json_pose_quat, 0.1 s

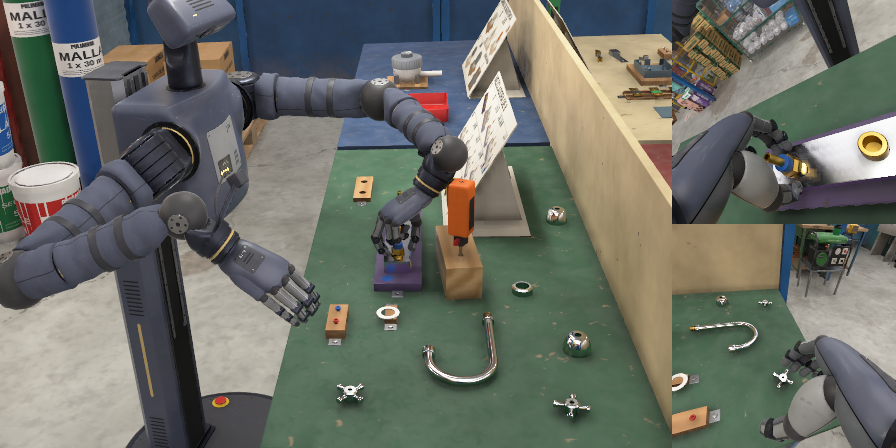R 410 -424 172, 20 46 -86, 92 -40 0, 70, tips 15 4 125, 21 89 125, 4 89 125, -13 89 121, -27 90 109. L 496 -24 64, 0 0 -100, 88 48 0, 39, tips 14 -20 124, 24 -73 125, 7 -74 126, -10 -41 65, -21 -40 59. Base. Camera 824 -1475 838, -27 86 -43, 96 28 -6
{"right": {"position": [0.410, -0.424, 0.172], "rotation": [0.143, -0.807, -0.530, -0.218], "gripper": 0.070, "thumb": [0.015, 0.004, 0.125], "index": [0.021, 0.089, 0.125], "middle": [0.004, 0.089, 0.125], "ring": [-0.013, 0.089, 0.121], "little": [-0.027, 0.090, 0.109]}, "left": {"position": [0.496, -0.024, 0.064], "rotation": [0.000, 0.512, 0.859, 0.003], "gripper": 0.039, "thumb": [0.014, -0.020, 0.124], "index": [0.024, -0.073, 0.125], "middle": [0.007, -0.074, 0.126], "ring": [-0.010, -0.041, 0.065], "little": [-0.021, -0.040, 0.059]}, "base": [0.000, 0.000, 0.000]}

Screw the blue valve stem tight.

{"right": {"position": [0.410, -0.425, 0.173], "rotation": [0.142, -0.807, -0.530, -0.218], "little": [-0.027, 0.091, 0.109]}, "left": {"position": [0.495, -0.025, 0.066], "rotation": [0.002, 0.306, 0.952, 0.000], "thumb": [0.014, -0.019, 0.124], "little": [-0.021, -0.039, 0.059]}}
